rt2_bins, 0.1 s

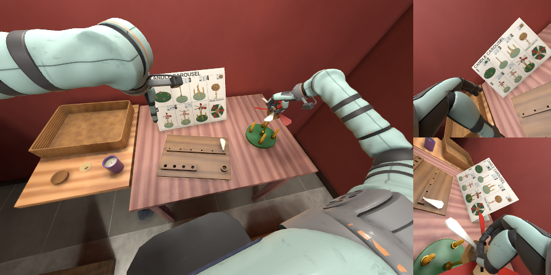R 454 -483 196, -1 0 -100, 87 49 -1, 0, tips 15 32 89, 16 46 90, 6 36 57. L 469 -3 334, 0 0 -100, -100 0 0, 81, tips 13 10 103, 18 -89 104, 3 -90 105. Camera 131 -30 604, 55 -24 -80, -35 -94 4

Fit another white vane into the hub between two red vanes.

0 126 143 128 127 128 135 229 128 128 128 128 128 128 128 128 128 128 128 128 128 128 128 0 128 128 128 128 128 128 128 128 128
